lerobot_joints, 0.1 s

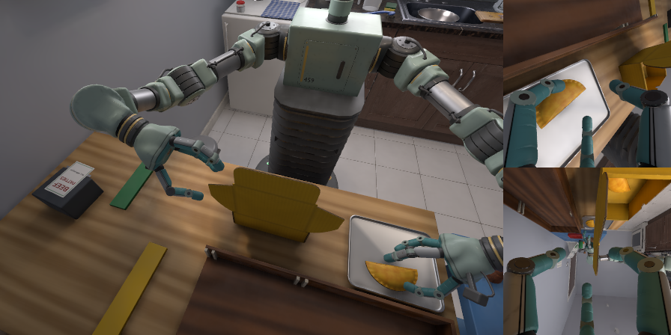R joints 84 29 -39 44 -111 122 10, 643 -184 256, 5 88 -47, -88 25 39, 74, tips 0 -45 147, 39 22 147, -39 22 147. L joints 81 40 -67 53 -100 102 -101, 641 262 87, 10 -64 -77, 12 -76 64, 76, tips 0 46 146, 39 -23 146, -40 -23 146. Torso joints 266. Base. Camera 876 -21 630, -59 -18 -79, -29 96 0
{"right_j1.pos": 84.4, "right_j2.pos": 29.4, "right_j3.pos": -39.3, "right_j4.pos": 44.1, "right_j5.pos": -110.7, "right_j6.pos": 121.5, "right_j7.pos": 10.4, "right_grip.pos": 52, "right_thumb_x.pos": 0.0, "right_thumb_y.pos": -44.7, "right_thumb_z.pos": 146.7, "right_index_x.pos": 39.1, "right_index_y.pos": 22.3, "right_index_z.pos": 146.5, "right_middle_x.pos": -39.1, "right_middle_y.pos": 22.3, "right_middle_z.pos": 146.5, "left_j1.pos": 80.8, "left_j2.pos": 40.2, "left_j3.pos": -66.9, "left_j4.pos": 53.0, "left_j5.pos": -100.5, "left_j6.pos": 102.4, "left_j7.pos": -101.3, "left_grip.pos": 53, "left_thumb_x.pos": 0.0, "left_thumb_y.pos": 45.9, "left_thumb_z.pos": 146.5, "left_index_x.pos": 39.5, "left_index_y.pos": -22.9, "left_index_z.pos": 146.4, "left_middle_x.pos": -40.0, "left_middle_y.pos": -23.0, "left_middle_z.pos": 146.4, "t1.pos": 266.1, "forward.pos": 0.0, "left.pos": 0.0, "turn_left.pos": 0.0}

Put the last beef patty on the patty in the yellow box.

{"right_j1.pos": 84.4, "right_j2.pos": 29.4, "right_j3.pos": -39.2, "right_j4.pos": 44.3, "right_j5.pos": -110.6, "right_j6.pos": 121.5, "right_j7.pos": 10.6, "right_grip.pos": 52, "right_thumb_x.pos": 0.0, "right_thumb_y.pos": -44.7, "right_thumb_z.pos": 146.6, "right_index_x.pos": 39.4, "right_index_y.pos": 22.1, "right_index_z.pos": 146.8, "right_middle_x.pos": -39.4, "right_middle_y.pos": 22.1, "right_middle_z.pos": 146.8, "left_j1.pos": 82.4, "left_j2.pos": 38.1, "left_j3.pos": -68.9, "left_j4.pos": 45.1, "left_j5.pos": -100.4, "left_j6.pos": 105.3, "left_j7.pos": -109.2, "left_grip.pos": 54, "left_thumb_x.pos": 0.0, "left_thumb_y.pos": 45.7, "left_thumb_z.pos": 146.3, "left_index_x.pos": 39.5, "left_index_y.pos": -23.1, "left_index_z.pos": 146.3, "left_middle_x.pos": -40.0, "left_middle_y.pos": -22.7, "left_middle_z.pos": 147.1, "t1.pos": 266.1, "forward.pos": 0.1, "left.pos": 0.0, "turn_left.pos": 0.0}
